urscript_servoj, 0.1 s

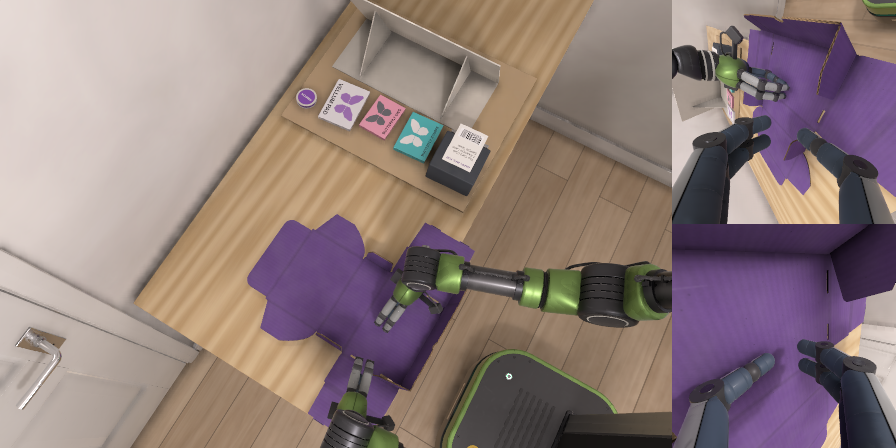R joints -17 21 61 -2 -82 -65, 572 9 826, 9 60 -79, 10 79 61, 25, tips 0 -19 143, 12 23 147, -12 23 147. L joints 7 12 88 11 -97 -82, 566 157 933, 20 -75 -63, -14 62 -77, 28, tips 0 23 146, 12 -22 147, -12 -22 147. Torso joints 725. Base. Camera 556 267 2144, 17 -29 -94, -86 -50 0
servoj([-0.3023, 0.3662, 1.0622, -0.0414, -1.4349, -1.1279]) # right
rq_move(205) # right
set_thumb([0.000, -0.019, 0.143]) # right
set_index([0.012, 0.023, 0.147]) # right
set_middle([-0.012, 0.023, 0.147]) # right
servoj([0.1305, 0.2065, 1.5318, 0.1853, -1.6982, -1.4352]) # left
rq_move(198) # left
set_thumb([0.000, 0.023, 0.146]) # left
set_index([0.012, -0.022, 0.147]) # left
set_middle([-0.012, -0.022, 0.147]) # left
set_torso([0.725])
set_base([0.000, 0.000, 0.0000])

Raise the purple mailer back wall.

servoj([-0.3028, 0.3697, 1.0088, -0.0341, -1.3947, -1.1270]) # right
rq_move(129) # right
set_thumb([0.000, -0.057, 0.147]) # right
servoj([0.0024, 0.3780, 1.3386, -0.0536, -1.6937, -1.4640]) # left
rq_move(197) # left
set_torso([0.724])
set_base([0.000, 0.000, -0.0001])
